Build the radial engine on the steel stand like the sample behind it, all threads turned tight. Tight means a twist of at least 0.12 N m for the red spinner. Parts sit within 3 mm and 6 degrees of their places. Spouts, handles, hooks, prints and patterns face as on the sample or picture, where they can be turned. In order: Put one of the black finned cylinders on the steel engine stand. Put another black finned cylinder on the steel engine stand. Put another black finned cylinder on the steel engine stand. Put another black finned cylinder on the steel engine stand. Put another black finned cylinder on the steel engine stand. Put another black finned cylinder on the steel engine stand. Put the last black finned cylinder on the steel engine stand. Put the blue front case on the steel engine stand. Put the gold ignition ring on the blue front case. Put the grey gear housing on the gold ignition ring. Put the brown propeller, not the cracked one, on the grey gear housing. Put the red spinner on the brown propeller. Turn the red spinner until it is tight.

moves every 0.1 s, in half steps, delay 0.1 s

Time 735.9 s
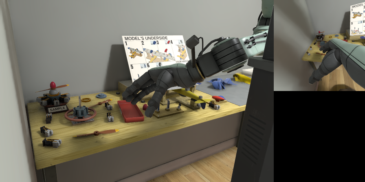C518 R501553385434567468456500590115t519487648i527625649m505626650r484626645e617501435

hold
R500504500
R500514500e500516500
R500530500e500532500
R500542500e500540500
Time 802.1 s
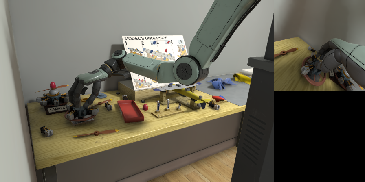C518 R444581449469593479425463446020t520540647i531579650m509580650r486549580e546537426

R494494495t498480503
R494482495t498481502
R496480498500500500500
R498482499t500499500
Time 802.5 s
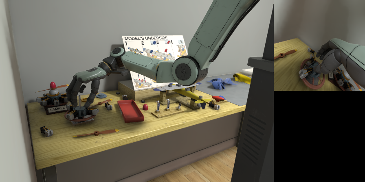C518 R442579448470593478425463446036t519524650i531579650m509580650r486549580e545538426

R498490499t501510499
R498496499t501512499
Rt501509499
hold
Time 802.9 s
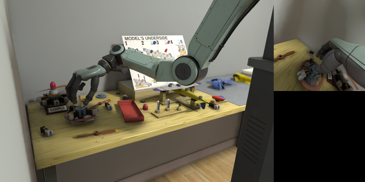C518 R442576448470593478425463446030t519530649i531579650m509580650r486549580e545537426

Rt500502499
hold
hold
R495496493503498499500
R488492483505496498500
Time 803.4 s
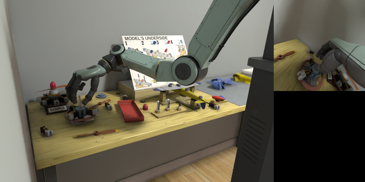C518 R442576448470593478425463446027t519533648i531579650m509580650r486549580e545537426

R477490466512492499500
R465492449517488497500
R452498431518484496500
R445508419519482494500
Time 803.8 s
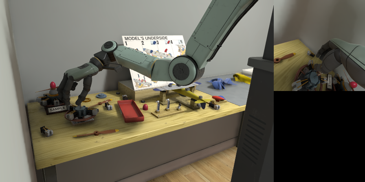C518 R436574439473595486429470437027t519533648i531579650m509580650r486549580e542537423

R443520418521484495500
R446530424521484495500
R459538439516486495500
R472542457513488496500
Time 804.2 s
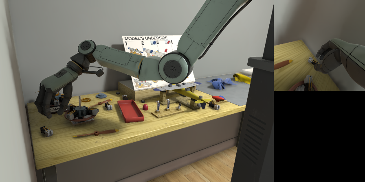C518 R424580422479598498437485424027t519533648i531579650m509580650r486549580e532534418

R485536477
R496526491502498501500
R500512500
hold
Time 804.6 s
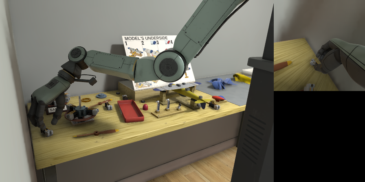C518 R421587418481598502440490421027t519533648i531579650m509580650r486549580e527532416

hold
R500500500
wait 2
R498510499
R497520501499502497500
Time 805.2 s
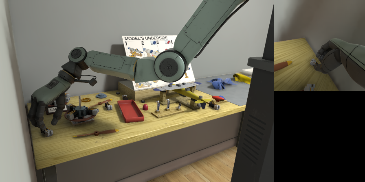C518 R421587418480598501440489421027t519533648i531579650m509580650r486549580e527532416

R495524502
R495522502499500497500
R497520501
R499514502
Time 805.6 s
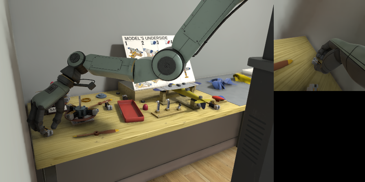C518 R420592418483598501439490421027t519533648i531579650m509580650r486549580e525531416

R500508500
hold
hold
hold
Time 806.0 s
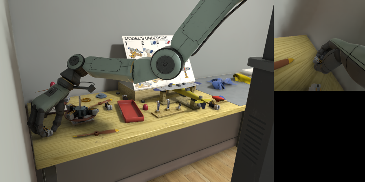C518 R420594418483598501439490421027t519533648i531579650m509580650r486549580e525530417

Rt500502500i500497500m500496500
Rt500504500i500495500m500495500
Rm500494500
Rt500504500i500495500m500494500
Ri500495500m500494500
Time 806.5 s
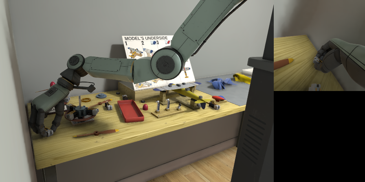C518 R420594418483598501439490421019t519536648i531575650m509574650r486549580e525530417

Rt500505499i500497499m499497499
Rt502520494i499492497m499492496r500500497
Rt504533487i497486494m499486492
Rt504536485i497483494m499484492r500500496
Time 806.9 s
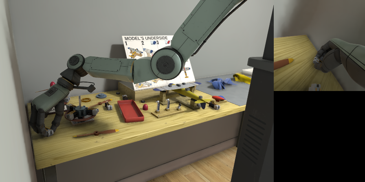C518 R420594418483598501439490421016t520537648i531573650m508572650r486549578e525530417

Rt504536485i497482493m498482491r500500497
Rr500500497
Rr500500497
R500494500r500501497
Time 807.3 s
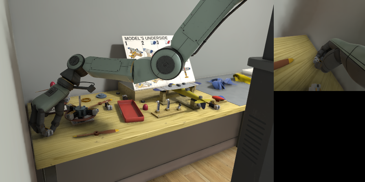C518 R420594418483598501439490421014t519538648i530573650m507571650r486549574e525530417

R502484501m500483492r500501497
R507470504500502500500
R513454509498506499500r500501497
R528442521496512498500
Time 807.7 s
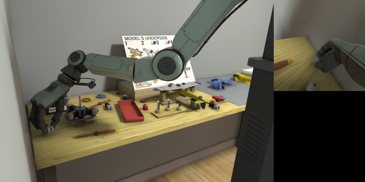C518 R421589418483598501438490422014t519538648i530573650m507571650r486550570e526531416

R543440535494518495500
R557450547492522494500t504535485r500501498
R564462555492522494500
R569476555491522491500
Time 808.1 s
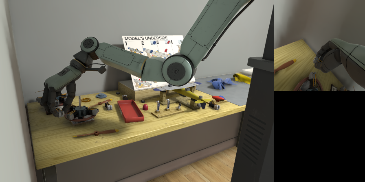C518 R431577427485599499427488432014t519539648i530573650m507571650r486551567e534535417

R569488555492524489500
R559500547493522492500
R545508536495520493500
R529514523496514494500
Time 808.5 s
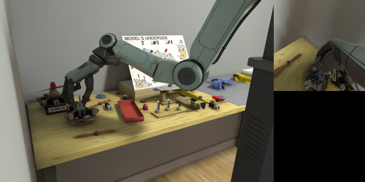C518 R444575436490599495417489445014t519539648i530573650m507571650r486551567e544539418

R514520512
R504516504
hold
hold
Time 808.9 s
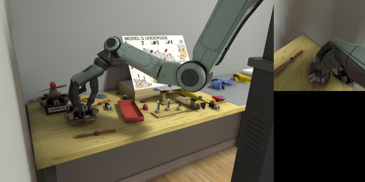C518 R448578440492599494414490450014t519539648i530573650m507571650r486551567e547540418

R500500500
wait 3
Rt503535486i498481493
R500500500498502499500
R498502499
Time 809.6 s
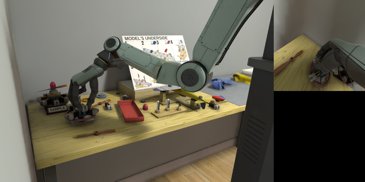C518 R448578440492600494414490450014t519539648i531573650m507571650r486551567e547540418

R498504499497500501500
R500504500497500501500
R500506500
R500510500498500499500
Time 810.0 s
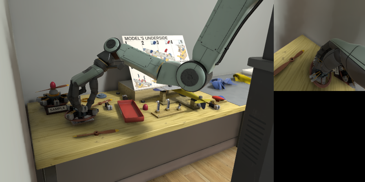C518 R448579440492599492414489451014t519538648i531572650m507571650r486551567e547540418

R500510500496500498500
R500508500496500498500
R500512500495500497500
R500514500493500496500
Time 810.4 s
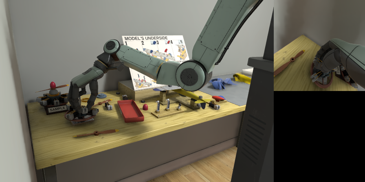C518 R448581439493599490413489451014t519538648i532572650m507571650r486551567e547540418

R502516501
R502520501497500496500
R502522501
R502524501
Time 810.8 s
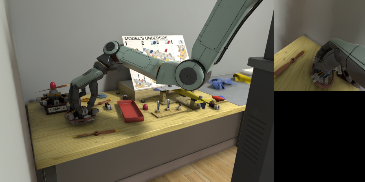C518 R448582439494599488413488451014t519538648i532572650m507571648r486551567e546539419

R501526503t504536485i496482493m500485494
R501528503t505536484i496483493m500484493
R501530503
R501530503
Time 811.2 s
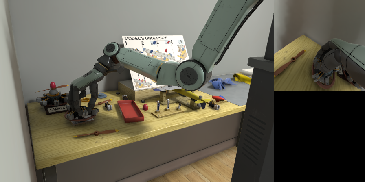C518 R448584439494599488413488451015t520537648i531572650m509571647r486551567e546540419

R499522502
R500516500
R502514501
R502516501502500501500
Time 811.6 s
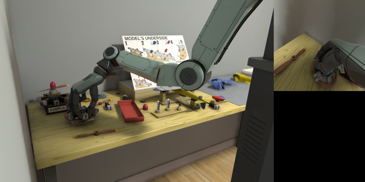C518 R448587439494599487413489451015t520538648i530572650m510571648r486551567e546540419

R501516498510500503500
R502512496513500504500
R504508497511500505500
R503504499509500504500
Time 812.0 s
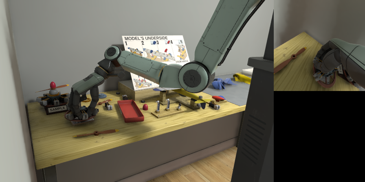C518 R448587439490599494414489450015t520538648i530572650m510571648r486551567e549541417

R501502498508500502500t503535486m497482492
hold
hold
hold
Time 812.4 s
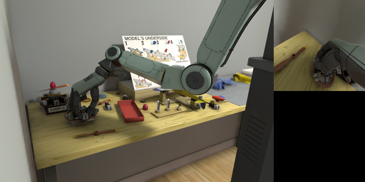C518 R448587439489599498414489450015t520538648i530572650m507571649r486551567e551542415

R501502503t503528490i498487495m500486494
Rt501510497i500496498m500495498
Rt500499500i500501500m499500500
Rm499501500
hold
Rt500500499i500501500m500501500
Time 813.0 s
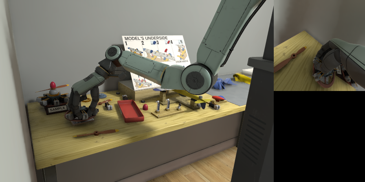C518 R448587439489599498414489450019t520536648i530574650m507573649r486551567e551542415

Rt500497500i500503500m500503500
Rt500495500i500505500m500506500r500499504
Rt500497500m501508500r500499506
Rt500499500m501508501r500499506
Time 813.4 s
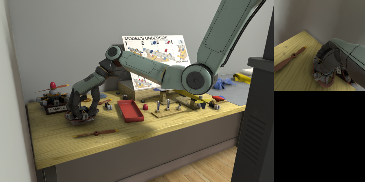C518 R448587439489599498414489450025t520532648i530578650m507575649r486551569e551542415

Rm501508501r500499507
Rm500506502r500499506
R498500499m500505502r500499505
R498492499
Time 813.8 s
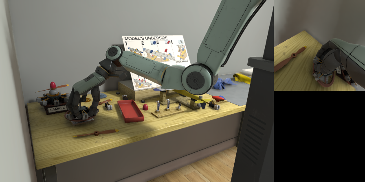C518 R448587439489599498414489450029t520532648i530580650m508580649r486549578e551542415

R499482502500500500500
R505468512504502506500t500501501m500502501
R515458523510502512500m500497500
R527458540515502519500m500496499
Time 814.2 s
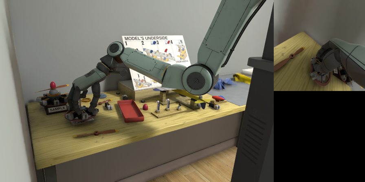C518 R449581441485599501414488451030t520532649i530580650m508584651r486549579e552542415

R533464555518504522500m500496499
R539478569515504514500
R541488579511504505500
R538500584510504498500
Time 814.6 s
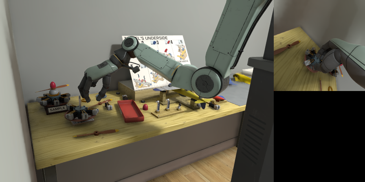C518 R455575452474596512415482451028t520533649i530580650m508580650r486549579e559544413

R537512583506502492500
R536524576502502483500
R529534566498504477500
R520540550496504478500
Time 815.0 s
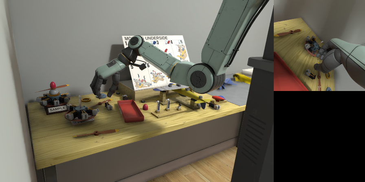C518 R465578472481597516413491452027t520533649i530580650m508580650r486549579e558542420

R512540533497504483500
R506532519501502489500
R504522509
hold
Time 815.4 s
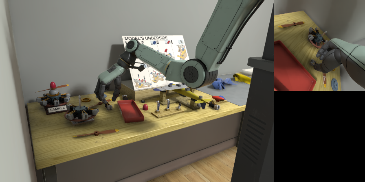C518 R467586479492599514411499454027t520533649i530580650m508580650r486549579e553540426

hold
hold
hold
hold
R499512502498500499500
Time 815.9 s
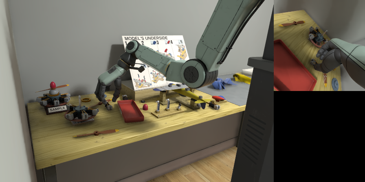C518 R468587479492599515411500454027t520533649i530580650m508580650r486549579e553540425

R496522503496502498500
R496524504496502498500
R498524504
R499520502
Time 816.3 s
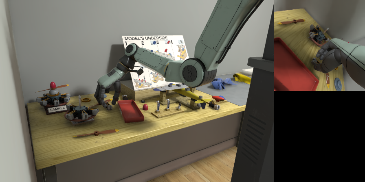C518 R467591480494599513411500455027t520533649i530580650m508580650r486549579e553539427

R500516500
R500508500500500500500
hold
hold
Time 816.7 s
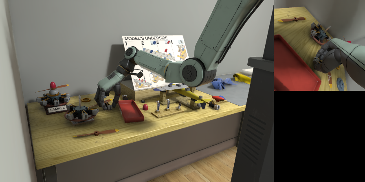C518 R467594480494599512411500455027t520533649i530580650m508580650r486549579e552539427

hold
Rt500505500i500497500m500496500
Rt500506500i500495500m500495500
Rt500506499m500495500
Rt500506499i500495500m500495500
Rt500502500i500499500m500499500
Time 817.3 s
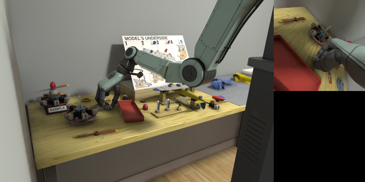C518 R467594480494599512411500455019t520537649i530576650m508575650r486549579e552539427

Rt501515496i499493498m499494497r500500499
Rt503529489i498487495m499488494r500500496
Rt504538483i498482493m499483491
Rt504536484m499483492r500500497
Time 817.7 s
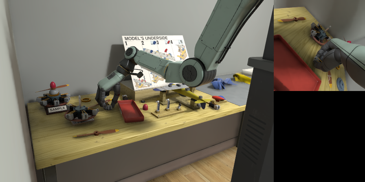C518 R467594480494599512411500455015t520540649i530575650m508574650r486549578e552539427

Ri497481493m499482492r500500497
Rr500500497
Rr500501497
R500494500r500501497
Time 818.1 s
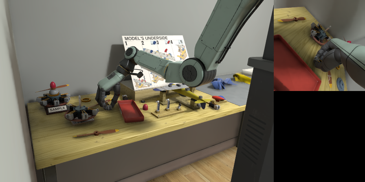C518 R467594480494599512411500455014t520541648i530575650m509574650r486549573e552539427

R500484500
R494470499501506503500r500501497
R483456498501514507500
R476454499500520509500
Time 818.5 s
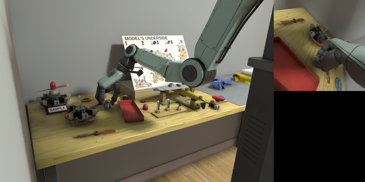C518 R466590480493599513410499456014t520541648i530575650m509574650r486550570e553540426

R471458499501528512500r500501498
R469466500501532516500
R468472497501532516500
R468476497499532515500
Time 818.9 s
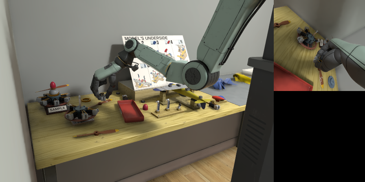C518 R461582480488598515404493472014t520541648i530575650m509574650r486551568e554541422

R464478496498532517500
R463482493498532517500
R462482490496532516500
R464484487494532513500
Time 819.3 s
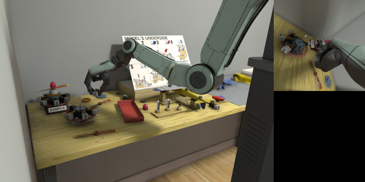C518 R452576479480596518402479500014t520541648i530575650m509574650r486552567e556543417

R463486484493532510500
R462486481493534510500
R463488479491534509500
R465492476489534508500
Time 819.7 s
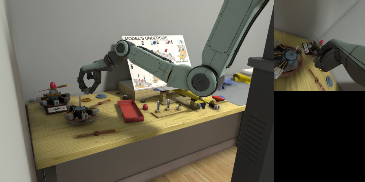C518 R444573476477596518406473523014t520541648i530575650m509574650r486552567e556543414

R468494470489534508500
R471494468490532506500
R474496467488532505500
R477498466487534503500
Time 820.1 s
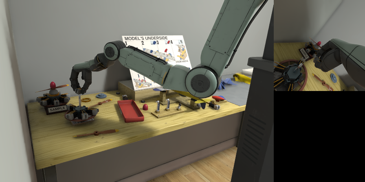C518 R437572470475596517417470548014t520541648i530575650m509574650r486552567e553543411

R479502465487534498500
R480502463487532496500
R483502462487532494500
R487504464487532491500
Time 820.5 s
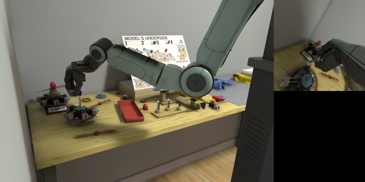C518 R431572461480597513435477572014t520541648i530575650m509574650r486552567e546541409

R489506468487532489500
R489506468490532488500
R490508470490530488500
R494510472492528489500
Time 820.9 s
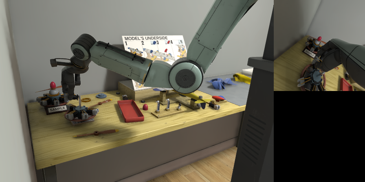C518 R429573454489599508454488588014t520541648i530575650m509574650r486552567e536537407

R495514475494524490500
R496516480496516491500
R496518489
R499516497
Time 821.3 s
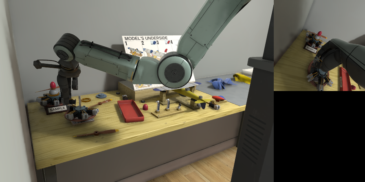C518 R428576448497600505469495595014t520541648i530575650m509574650r486552567e527533406

R500508500500500500500
hold
hold
hold
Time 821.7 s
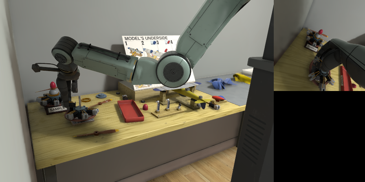C518 R428578448498600504471495596014t520541648i530575650m509574650r486552567e527533405

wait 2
R501502498499502502500
R499504497501504503500
R499504497502504501500
R499504497
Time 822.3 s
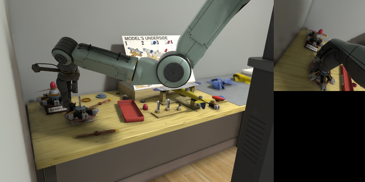C518 R428579447497600504472495596014t520541648i530575650m509574650r486552567e527533405

R500508500
R500510500499500502500
R502510501498500504500
R500510500499500506500t505534485i498480493m498481491
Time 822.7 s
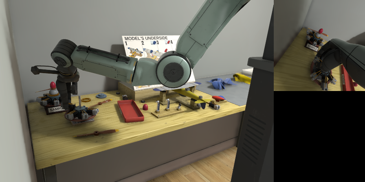C518 R428580447497600505473495596014t520541648i530575650m509574650r486552567e527533405

R500514500498500508500
R501516498496500507500
R501518498
R501522498499500502500
